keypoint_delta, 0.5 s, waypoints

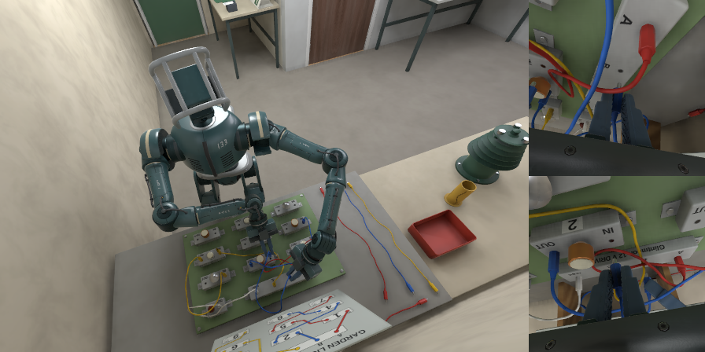R -61 908 302, 22 76 -62, 94 0 34, 12. L 22 916 217, -50 82 -28, 48 0 -87, 12. Base. Camera 1005, -7 80 59, 100 9 0

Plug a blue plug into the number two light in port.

R500508500511500504488500495 L500500500494500511506500489 B500500500
